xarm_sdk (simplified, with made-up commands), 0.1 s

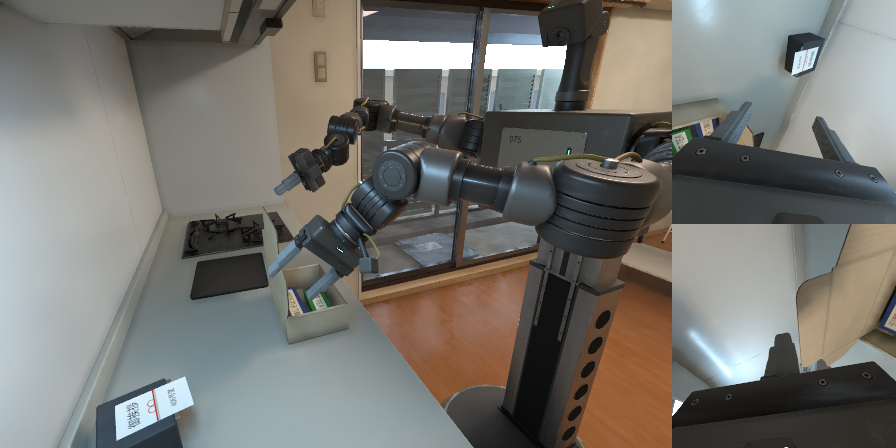R 699 -275 345, 88 23 -42, -42 -6 -91, 0. L 751 49 256, 69 -23 -68, 71 5 70, 85. Base. Camera 865 567 557, -33 -88 -35, -93 37 -3
right.set_servo_cartesian([699.1, -274.6, 345.3, -115.0, 2.4, -76.5])
right.set_gripper_position(0)
left.set_servo_cartesian([751.1, 49.2, 256.3, 134.2, 11.2, 82.8])
left.set_gripper_position(654)
base.move(0.0, 0.0, 0.0)

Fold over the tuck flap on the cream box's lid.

right.set_servo_cartesian([724.0, -261.1, 338.4, -109.8, 1.3, -74.9])
left.set_servo_cartesian([786.1, 20.0, 227.5, 137.6, 19.9, 88.4])
